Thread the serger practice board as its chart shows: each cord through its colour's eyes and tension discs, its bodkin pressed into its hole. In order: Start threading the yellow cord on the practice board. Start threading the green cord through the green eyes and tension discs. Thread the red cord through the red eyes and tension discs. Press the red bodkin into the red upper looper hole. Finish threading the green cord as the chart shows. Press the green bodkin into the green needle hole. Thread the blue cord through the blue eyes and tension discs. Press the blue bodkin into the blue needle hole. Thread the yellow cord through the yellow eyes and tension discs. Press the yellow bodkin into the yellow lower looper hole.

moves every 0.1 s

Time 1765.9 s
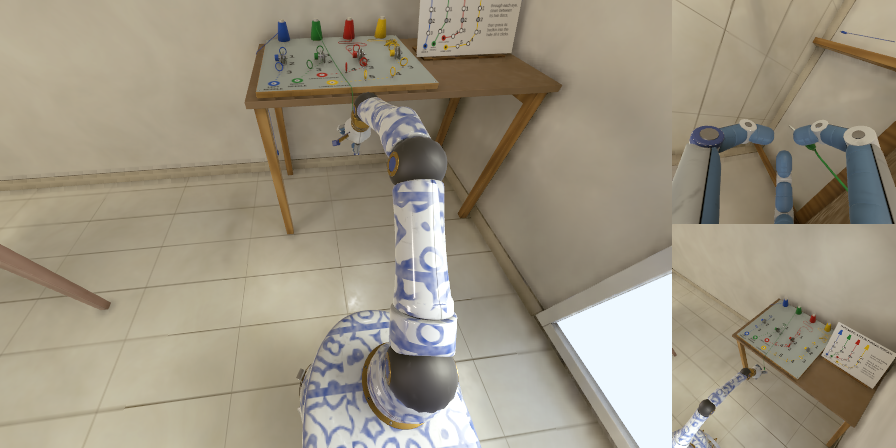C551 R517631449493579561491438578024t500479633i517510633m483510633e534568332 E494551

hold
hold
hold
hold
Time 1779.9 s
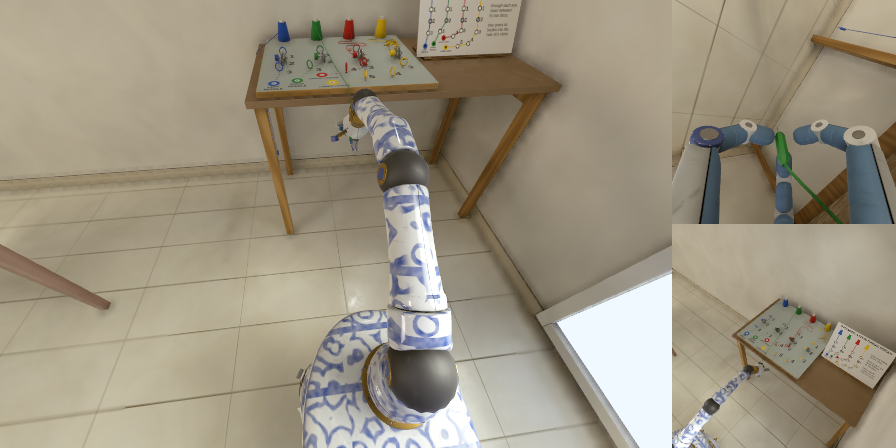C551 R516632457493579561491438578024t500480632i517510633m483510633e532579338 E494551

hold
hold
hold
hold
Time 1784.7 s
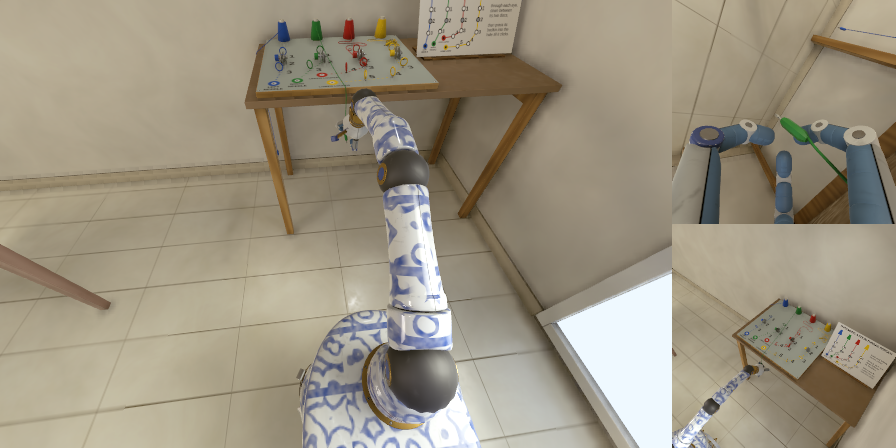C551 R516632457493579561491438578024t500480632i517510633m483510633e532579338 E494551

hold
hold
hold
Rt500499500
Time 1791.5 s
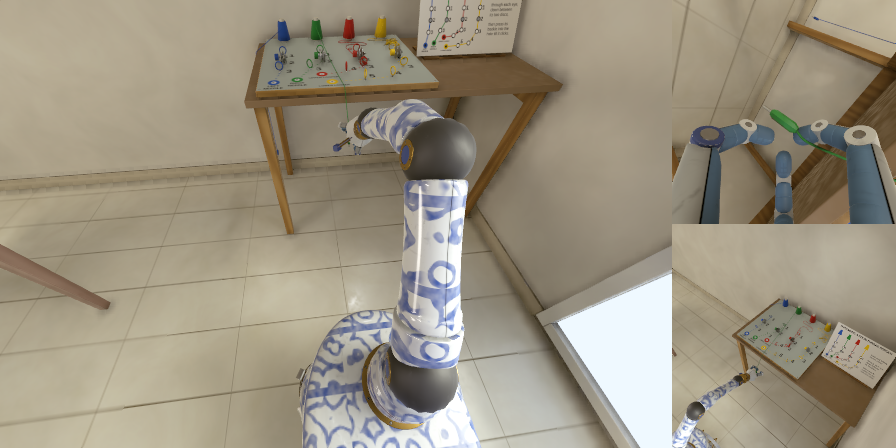C551 R517622442491562578493421561024t500480633i517510632m482510632e534553318 E494551

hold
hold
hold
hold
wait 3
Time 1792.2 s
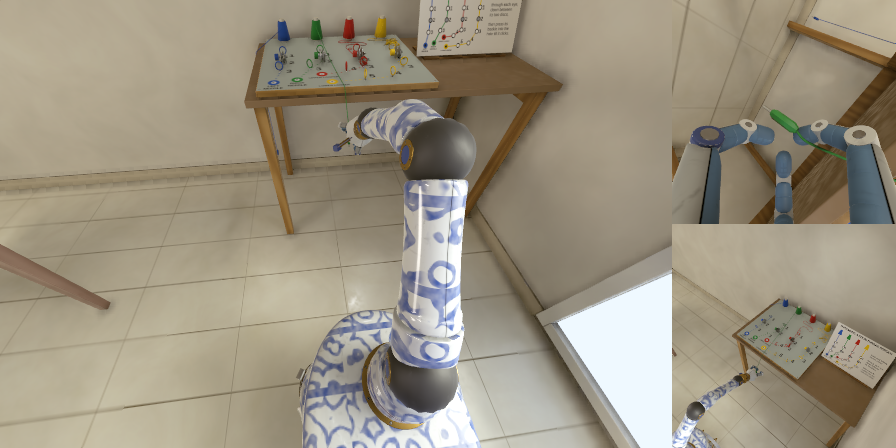C551 R517622442491562578493421561024t500480633i517510632m482510632e534553318 E494551

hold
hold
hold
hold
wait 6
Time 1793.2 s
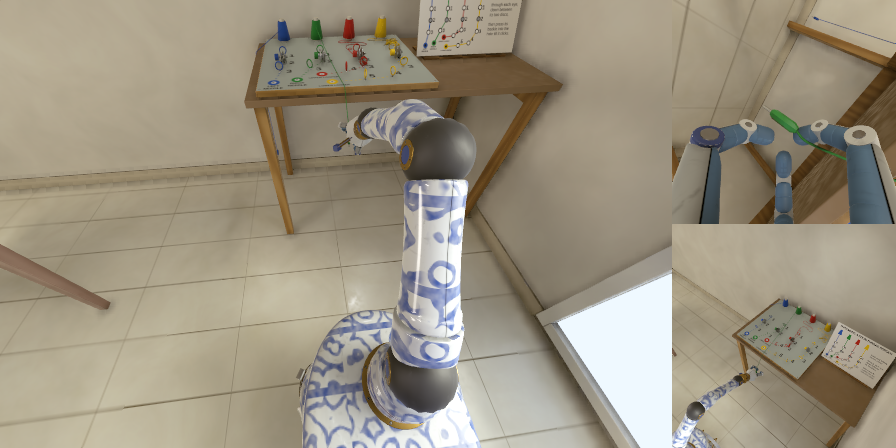C551 R517622442491562578493421561024t500480633i517510632m482510632e534553318 E494551

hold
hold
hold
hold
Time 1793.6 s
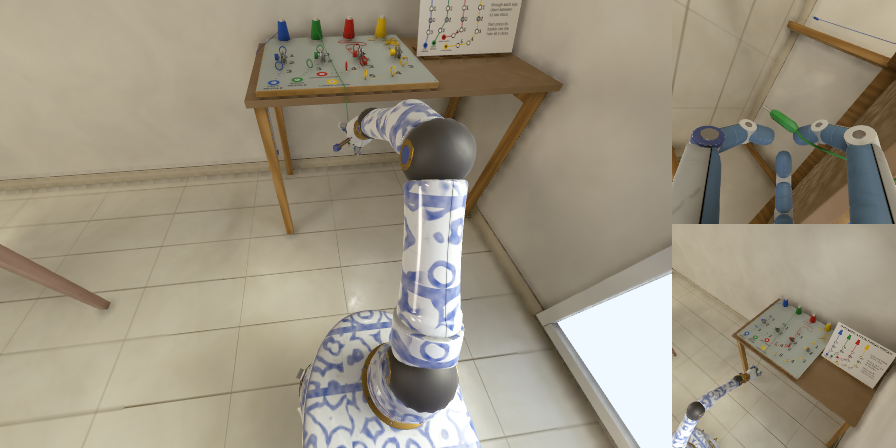C551 R517622442491562578493421561024t500480633i517510632m482510632e534553318 E494551

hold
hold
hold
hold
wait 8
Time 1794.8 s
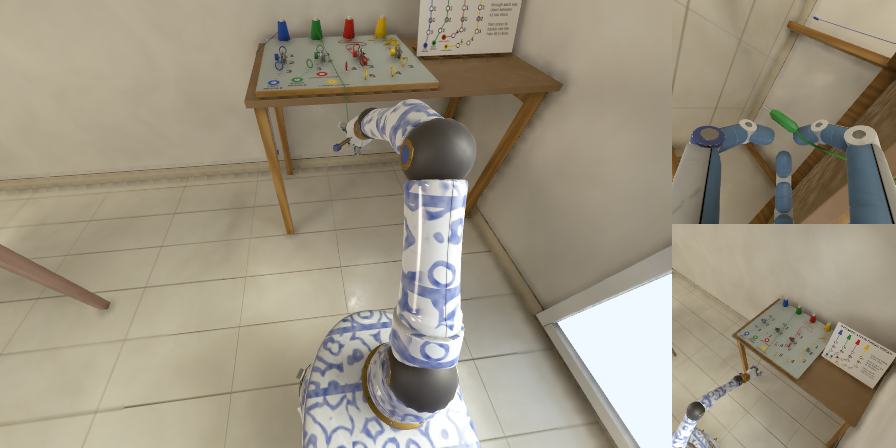C551 R517622442491562578493421561024t500480633i517510632m482510632e534553318 E494551

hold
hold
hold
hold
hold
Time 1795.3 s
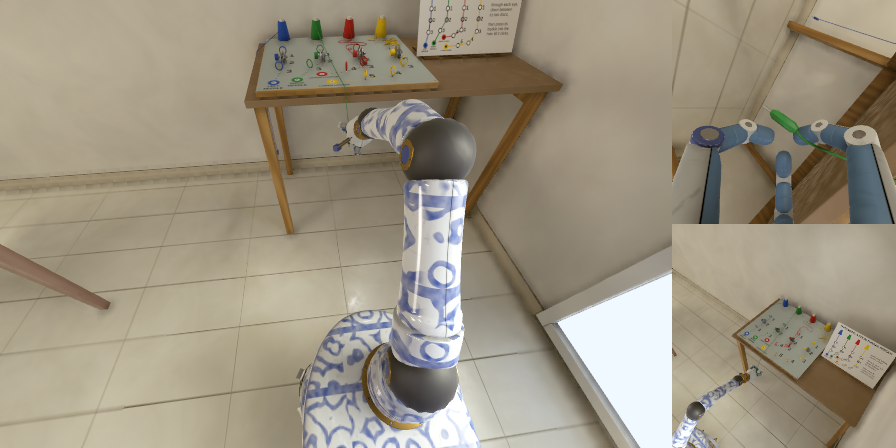C551 R517622442491562578493421561024t500480633i517510632m482510632e534553318 E494551

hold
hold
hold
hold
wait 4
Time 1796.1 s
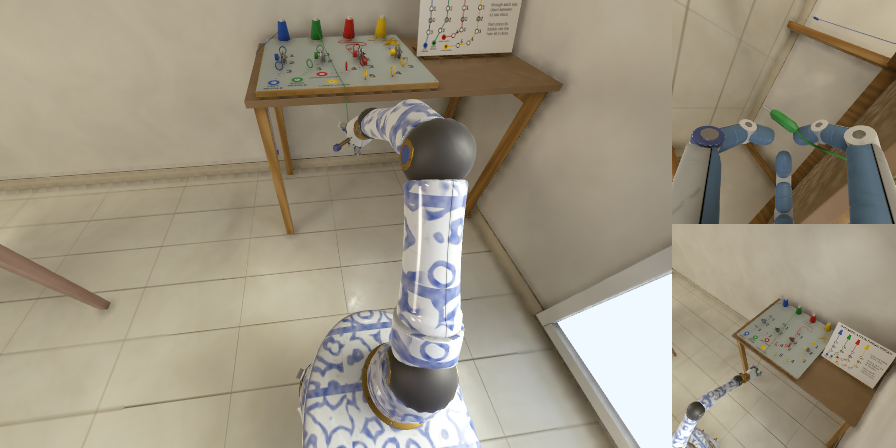C551 R517622442491562578493421561024t500480633i517510632m482510632e534553318 E494551

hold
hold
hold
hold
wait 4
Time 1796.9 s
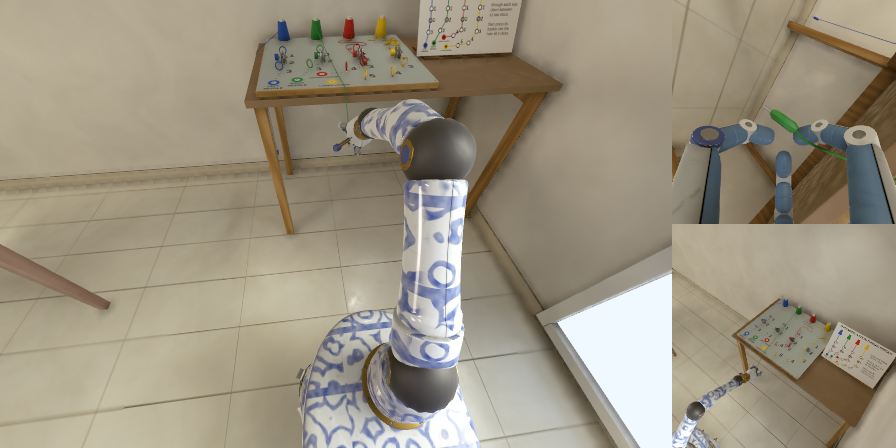C551 R517622442491562578493421561024t500480633i517510632m482510632e534553318 E494551

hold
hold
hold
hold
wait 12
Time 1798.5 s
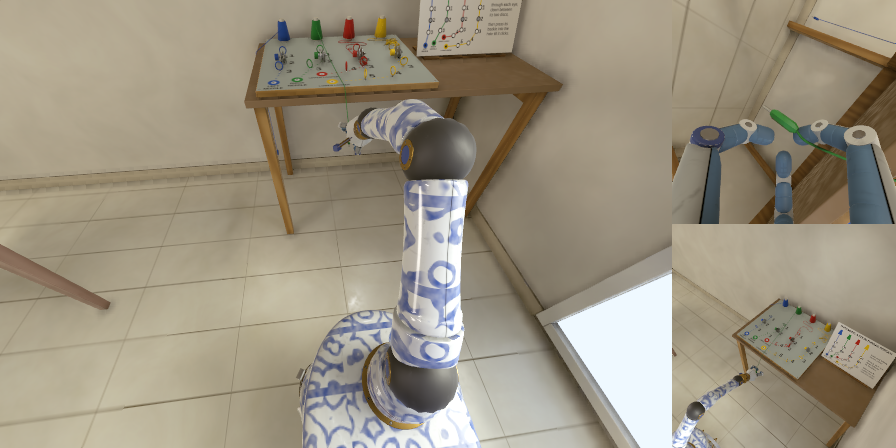C551 R517622442491562578493421561024t500480633i517510632m482510632e534553318 E494551

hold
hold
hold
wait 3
R501499502
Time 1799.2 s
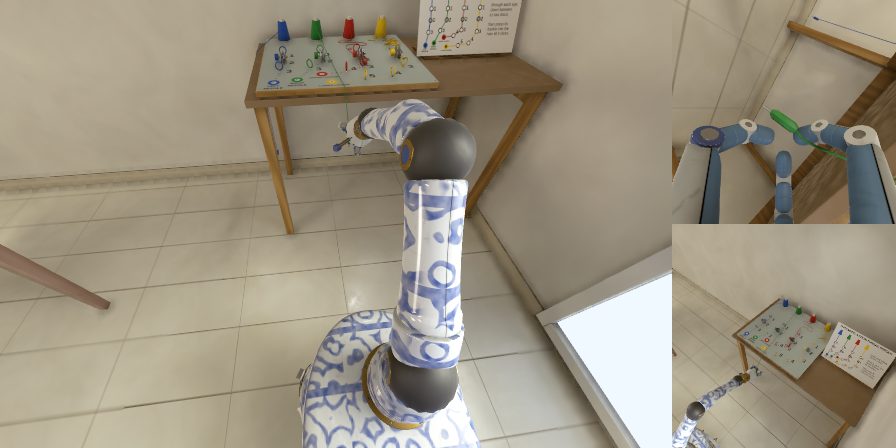C551 R517622442491562578493421561024t500480633i517510632m482510632e534553318 E494551

R501498506499500500500
R501497507
R501496507499500500500
R502496508
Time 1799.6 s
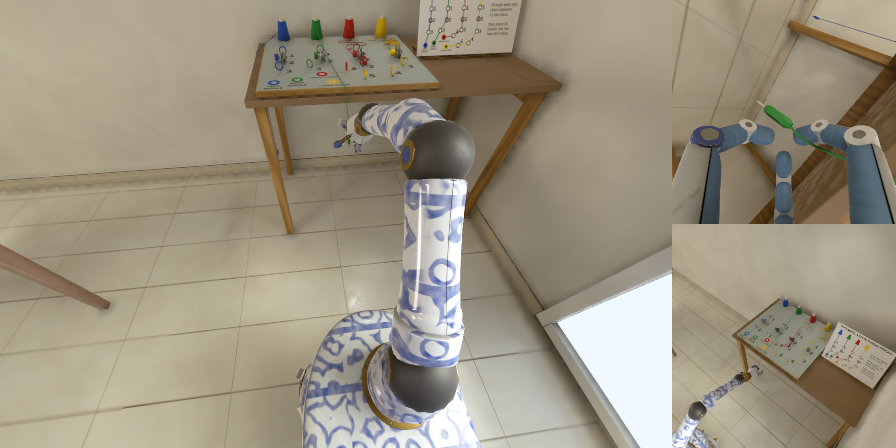C551 R518620445491563577493422562024t500480633i517510632m482510632e535555320 E494551

R502498508499500500500
R501497507
R501497507499500500500
R501497508
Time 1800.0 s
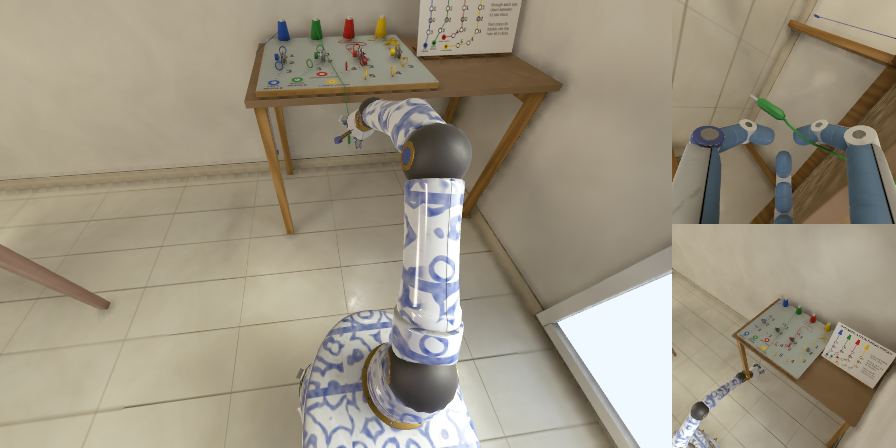C551 R518620448491564576493423564024t500480633i517510632m482510632e536558323 E494551

R501497508499500500500
R501497507
R502497507499500500500
R502496507
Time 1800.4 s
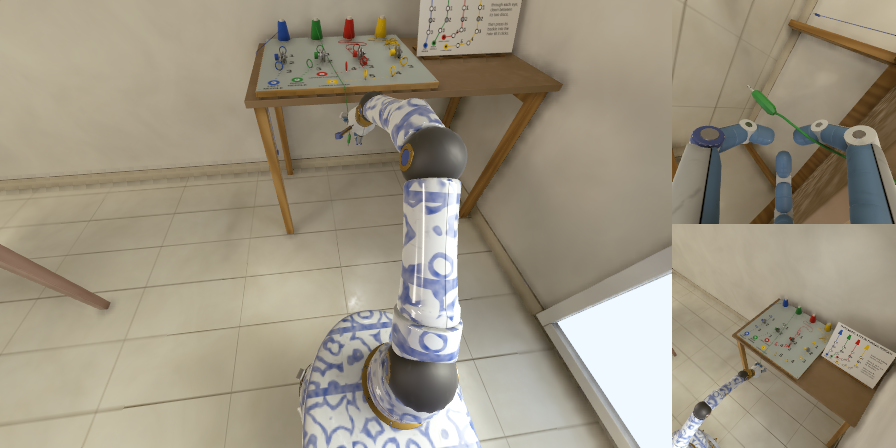C551 R519618451491565575493424565024t500480633i517510632m482510632e537560326 E494551

R501497508
R501497508499500500500
R501497508
R502497507
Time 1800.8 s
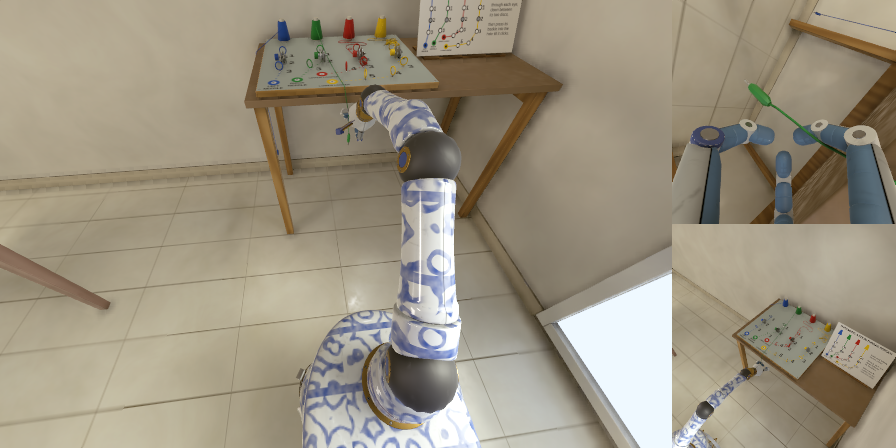C551 R519617455491567574493425566024t500480633i517510632m482510632e537564329 E494551

R501497506500500499500
R501498504
hold
hold
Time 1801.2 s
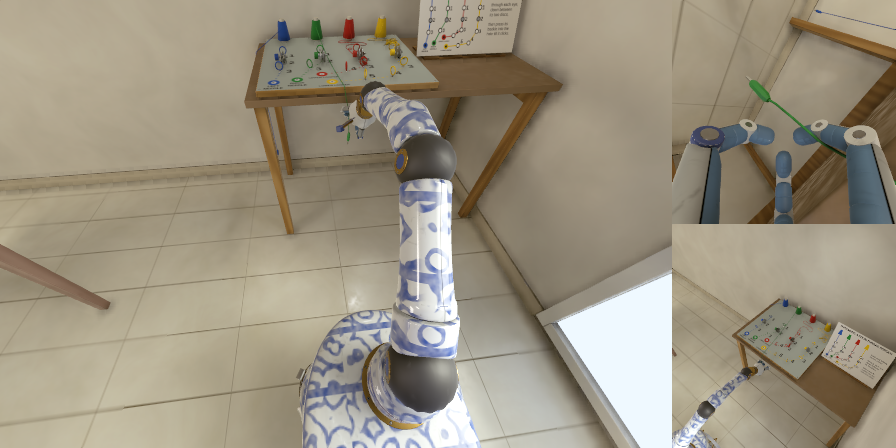C551 R520616457492567574492426566024t500480633i517510632m482510632e536566330 E494551

hold
hold
hold
hold
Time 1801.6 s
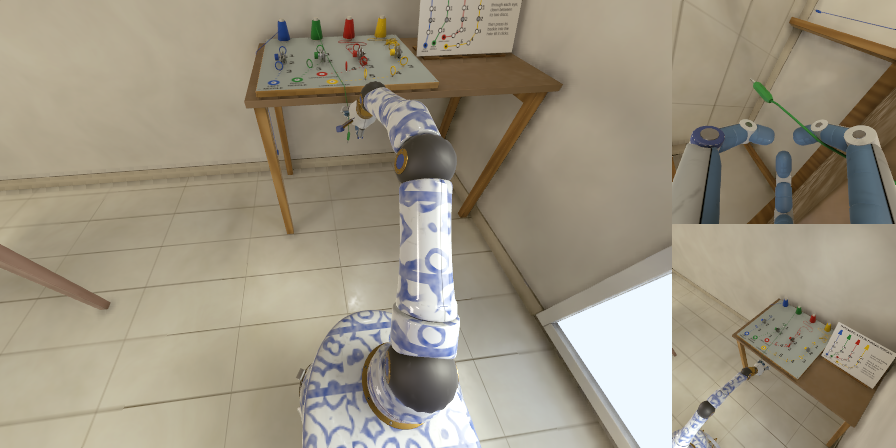C551 R520616457492567574492425566024t500480633i517510632m482510632e536566330 E494551

hold
hold
hold
hold
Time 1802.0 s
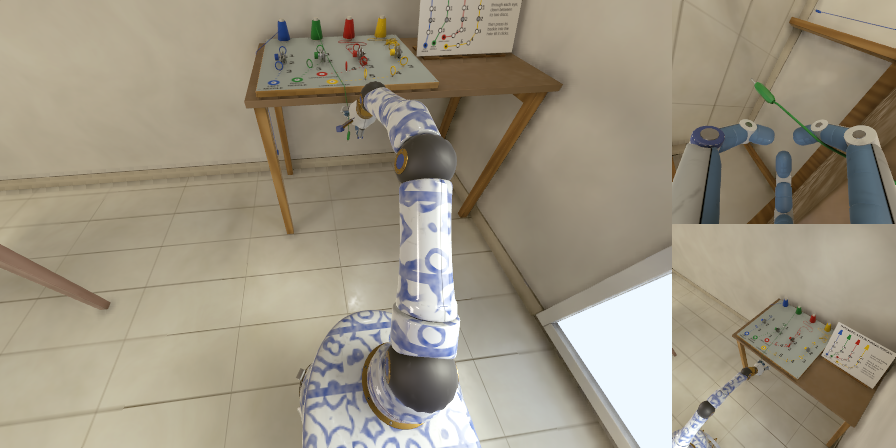C551 R520616457492567574492425566024t500480633i517510632m482510632e536566330 E494551

hold
R500500500
hold
hold
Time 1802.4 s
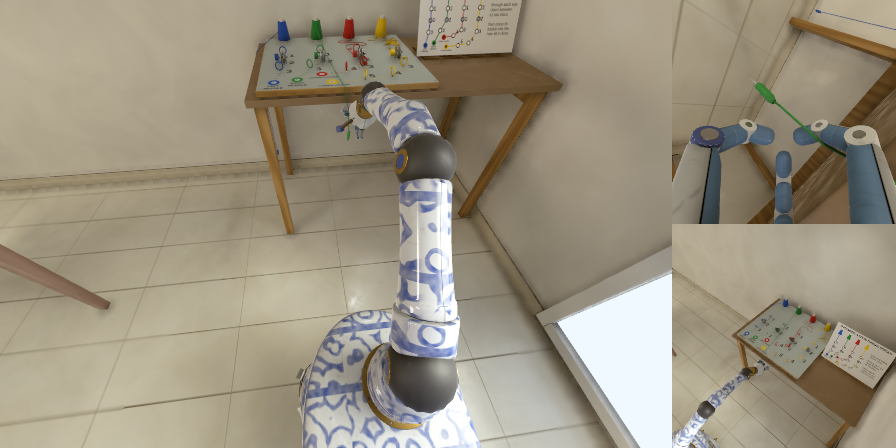C551 R520616457492567574492425566024t500480633i517510632m482510632e536566330 E494551

hold
hold
hold
hold
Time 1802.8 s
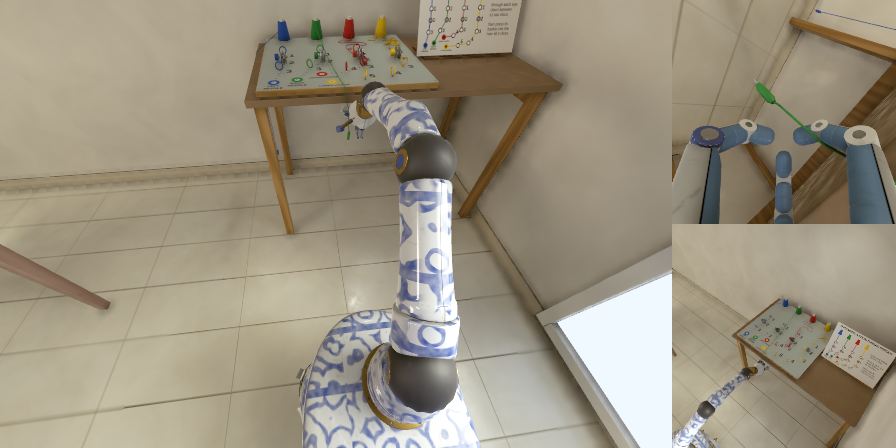C551 R520616457492567574492425566024t500480633i517510632m482510632e536566330 E494551

hold
hold
hold
hold
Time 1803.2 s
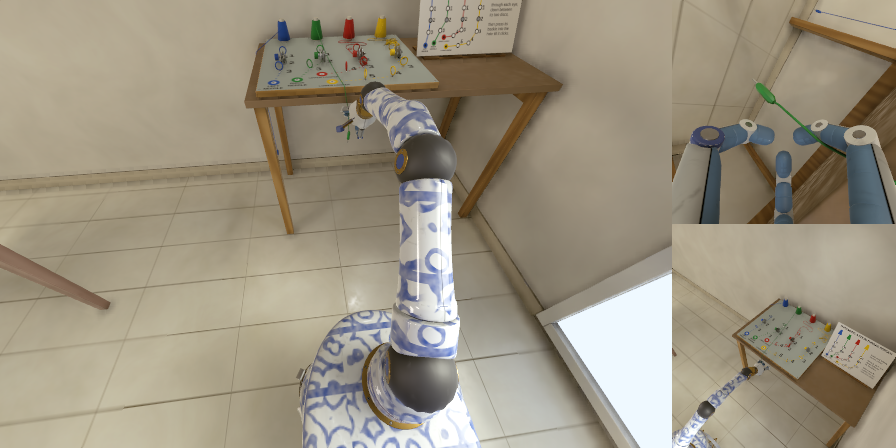C551 R520616457492567574492425566024t500480633i517510632m482510632e536566330 E494551

hold
hold
hold
hold
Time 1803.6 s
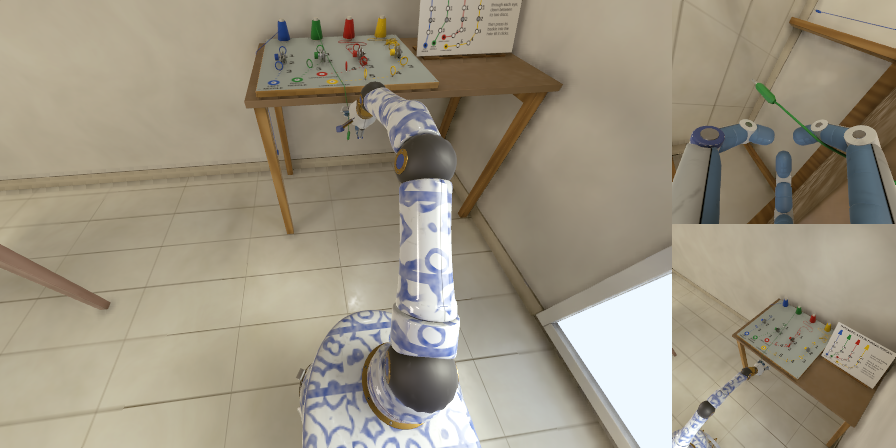C551 R520616457492567574492425566024t500480633i517510632m482510632e536566330 E494551

R500502502
R499503504t500497500i503502500m498502500
R497503502t500495500i504503500m496503500
R496501500
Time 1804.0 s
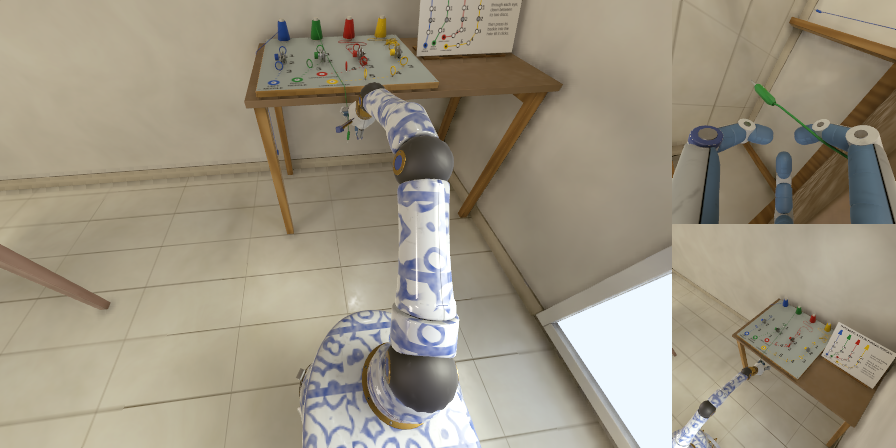C551 R519618458492567574492426566029t500477633i519511632m481511633e536567331 E494551

R495499499
R495499499
R495499499
R495500499
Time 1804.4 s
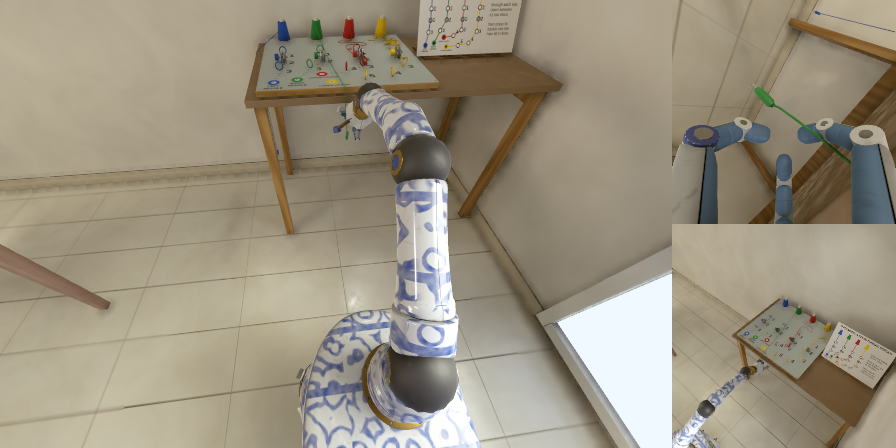C551 R517617457492567574492425566034t500475633i521513632m479513633e535567331 E494551

R495500499
R495500499
R495500499
R495500499
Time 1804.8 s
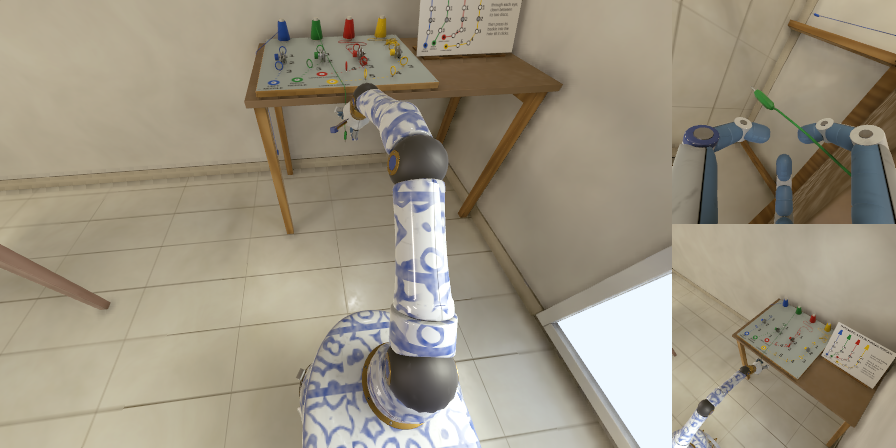C551 R515617457492567574492425566034t500475633i521513632m478513633e533567331 E494551

R496500499
R496500499
hold
hold
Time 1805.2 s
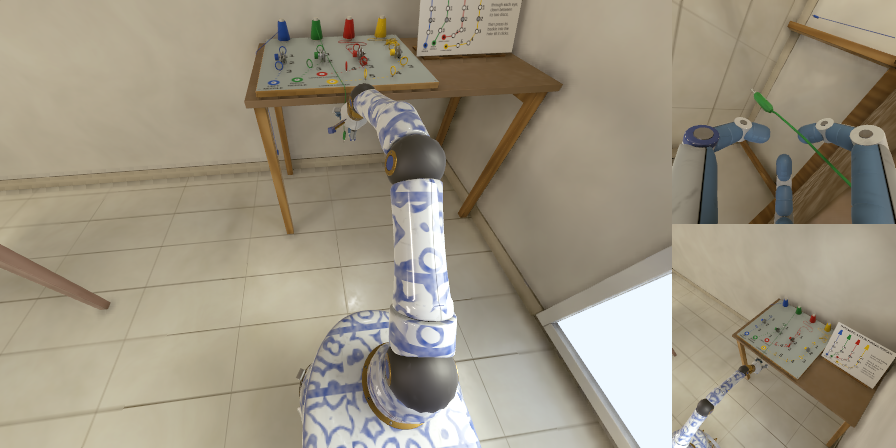C551 R513617457492567574492425566034t500475633i521513632m478513633e532566331 E494551

hold
hold
hold
hold
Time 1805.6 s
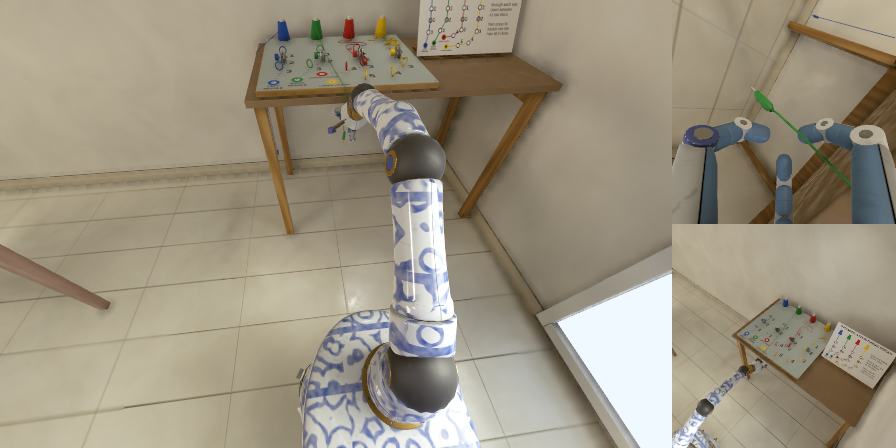C551 R513617457492567574492425566034t500475633i521513632m478513633e532566331 E494551

hold
R499501503
R499503505
R499504506
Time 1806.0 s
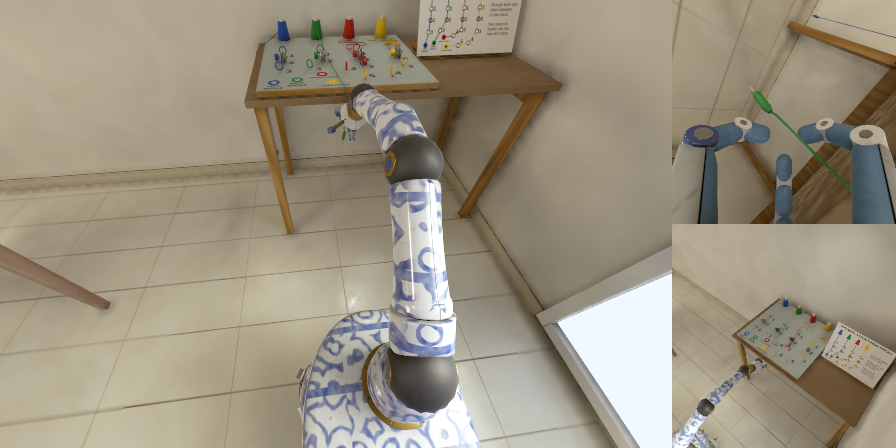C551 R513618458492567574492426566034t500475633i521513632m478513633e532568332 E494551

R499502506
hold
hold
hold
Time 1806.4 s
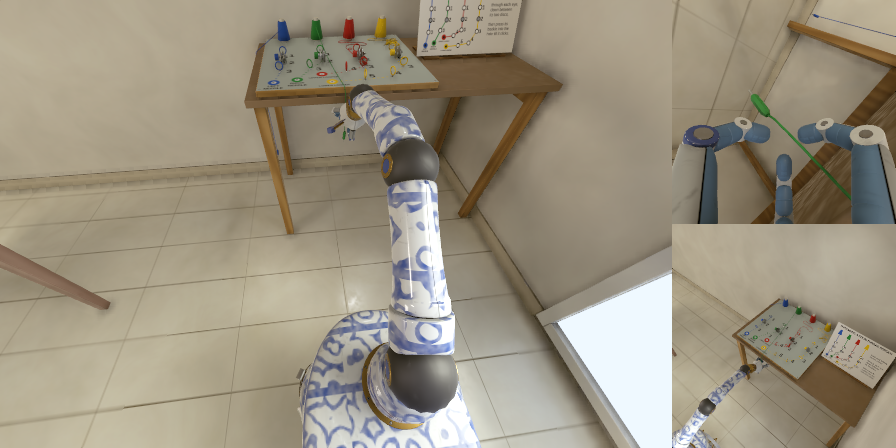C551 R512619459492567574492425566034t500475633i521513632m478513633e532570333 E494551

hold
R498500500
R495500499
R494500499
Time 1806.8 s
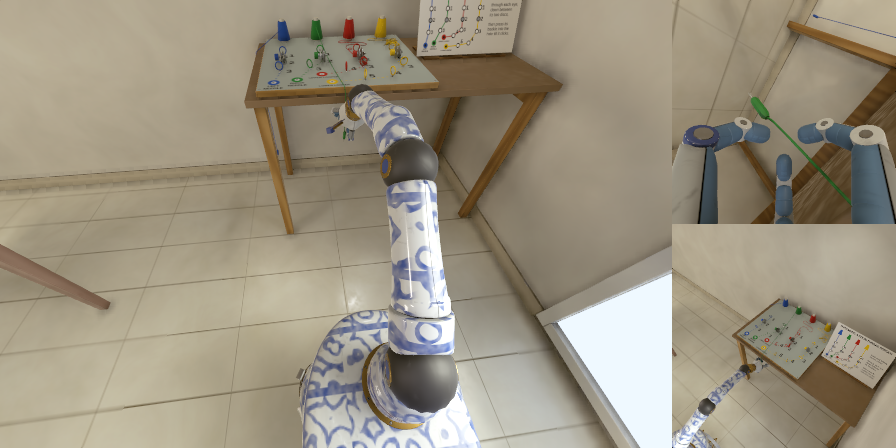C551 R511619459492567574492425566034t500475633i521513632m478513633e531570333 E494551

R495499499
R495500499
R494500499
R494500499
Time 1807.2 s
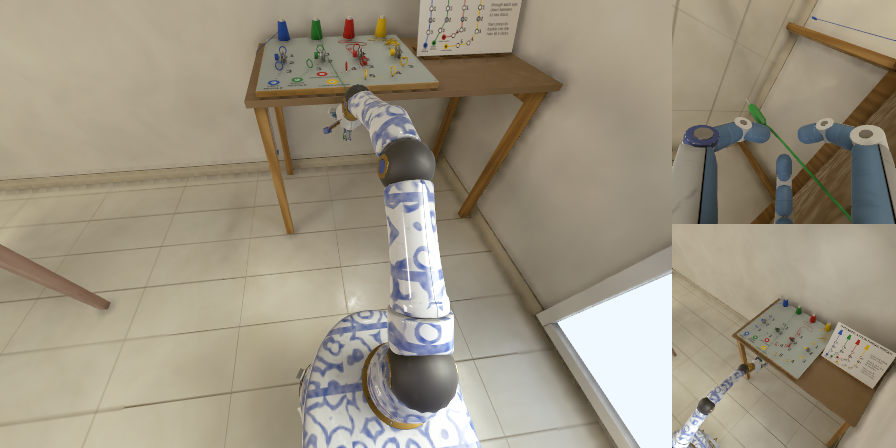C551 R509619459492567574492425566034t500475633i521513632m478513633e530570333 E494551

R495499499
R497499499
hold
R500500500
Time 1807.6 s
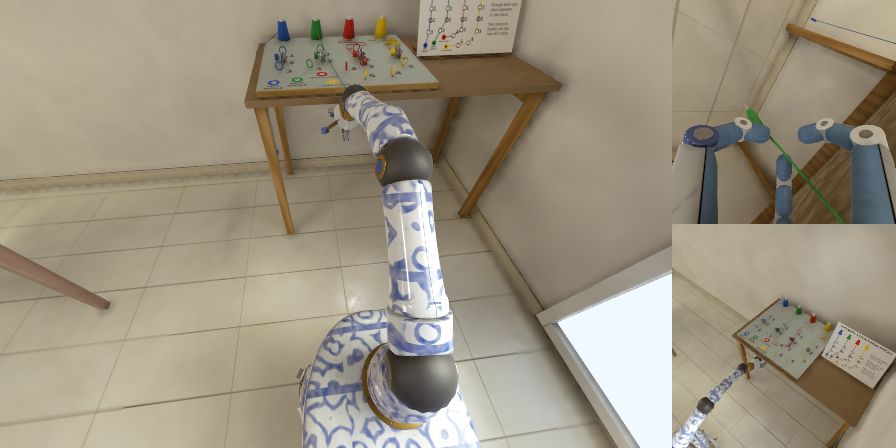C551 R508619458492567574492425566034t500475633i521513632m478513633e529569333 E494551

hold
hold
hold
hold
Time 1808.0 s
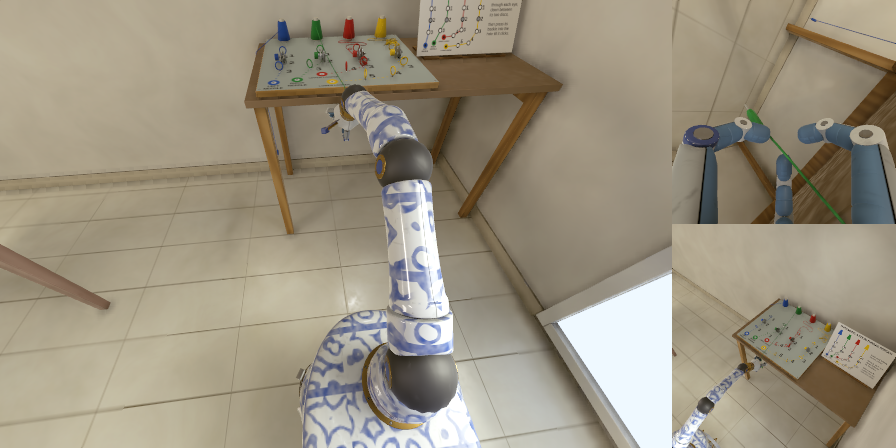C551 R508619459492567574492425566034t500475633i521513632m478513633e529569333 E494551

hold
hold
hold
hold
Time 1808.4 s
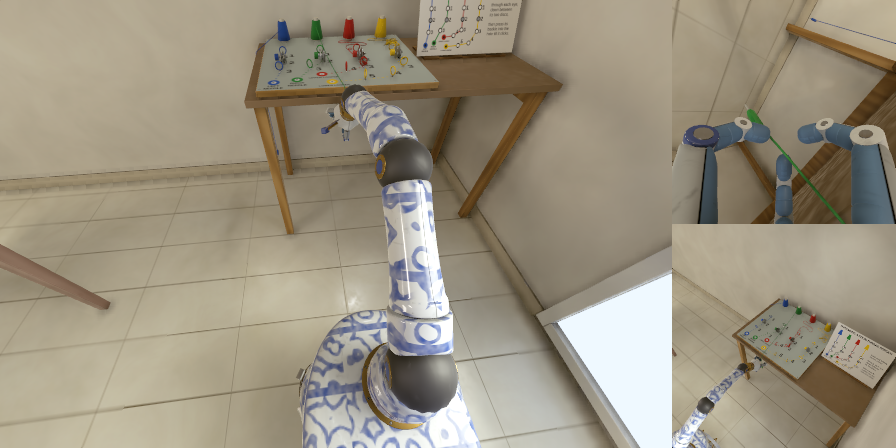C551 R508619459492567574492425566034t500475633i521513632m478513633e529569333 E494551

hold
hold
hold
hold
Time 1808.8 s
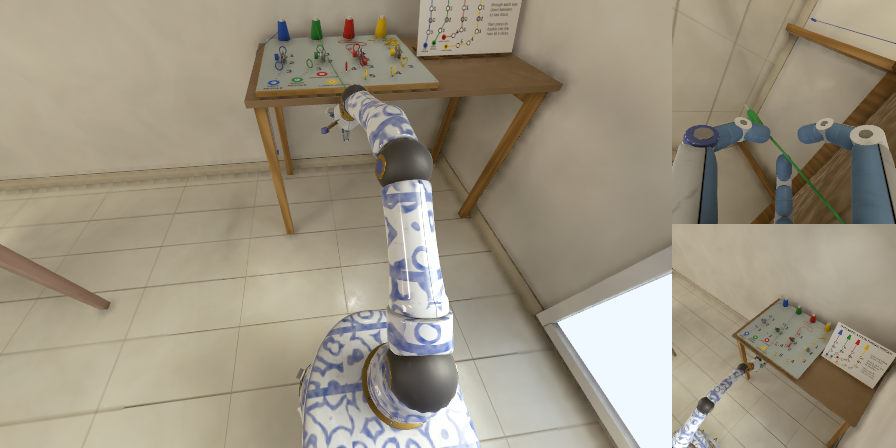C551 R508619459492567574492425566034t500475633i521513632m478513633e529569333 E494551

hold
R503500500
R505500500
R505500497
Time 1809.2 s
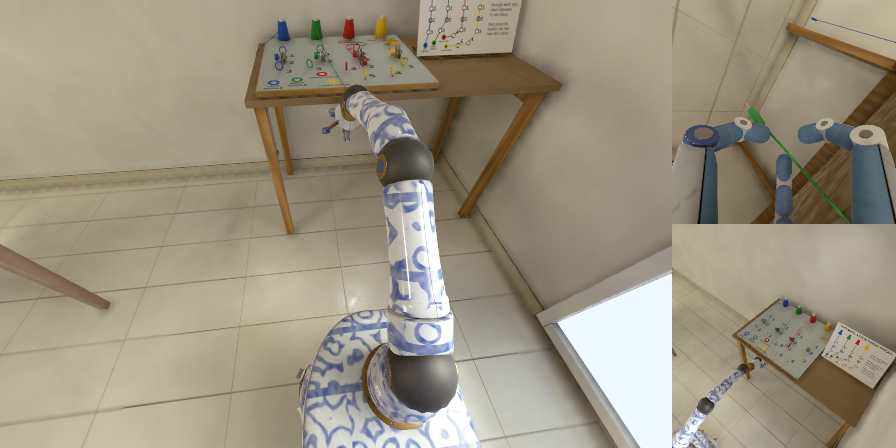C551 R509619459492567574492425566034t500475633i521513632m478513633e529569333 E494551

R503500493
R502500492
R501500492
R501500491
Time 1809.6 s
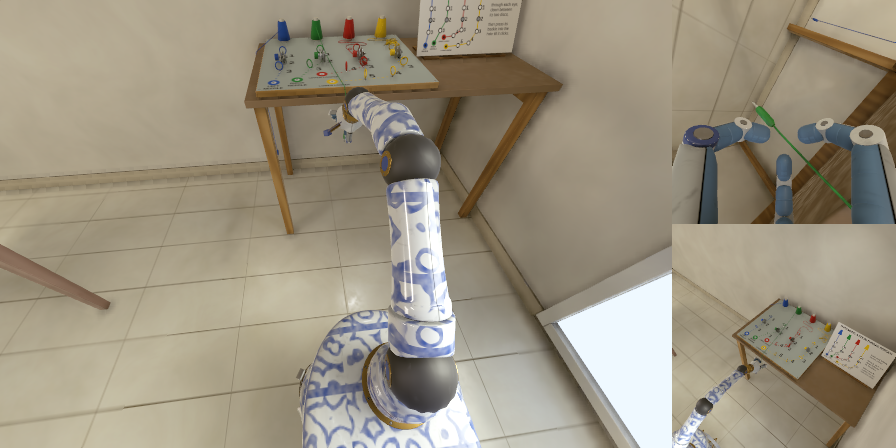C551 R510619455492567574492425566034t500475633i521513632m478513633e530565330 E494551

R501500491500500501500
R501501491
R501501492501500500500
R502501492
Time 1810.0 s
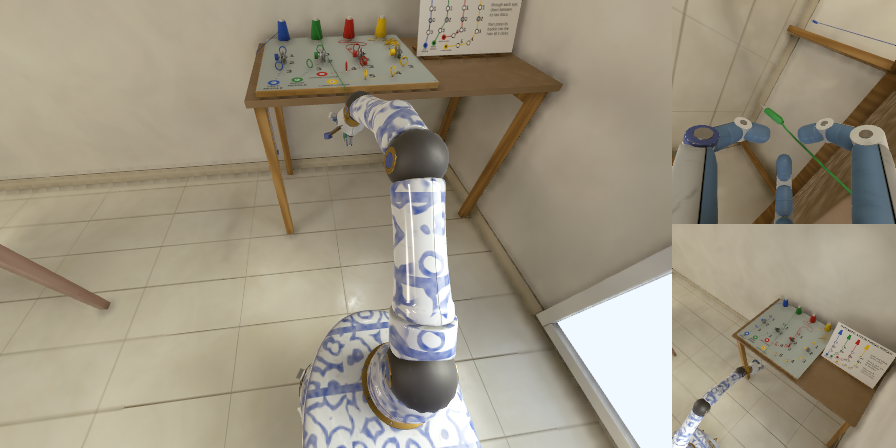C551 R510620452491566575493425565034t500475633i521513632m478513633e531561327 E494551

R502501491
R502501491500500500500
R501502492501500500500
R501502492
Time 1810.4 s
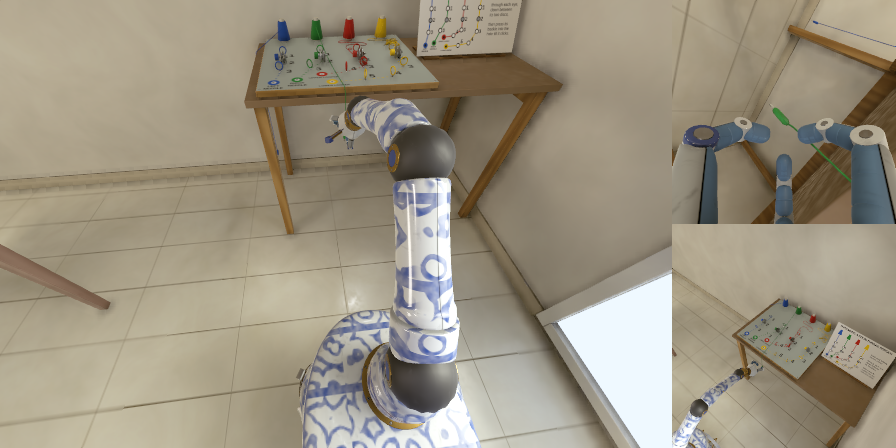C551 R511620448491565576493424564034t500475633i521513632m478513633e531558323 E494551

R501501492
R501500495
R501500499500500500500
R500500500
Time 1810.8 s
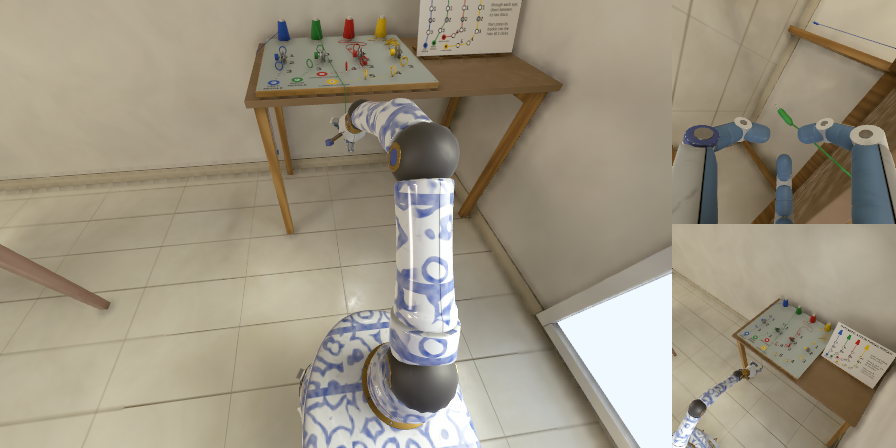C551 R511621446491565576493424564034t500475633i521513632m478513633e531556322 E494551

Rt500504500i498499500m502499500
Rt500505500i496498500m504497500
Rt500501500i500499500m501500500
Rt500501499i498499499m502499499
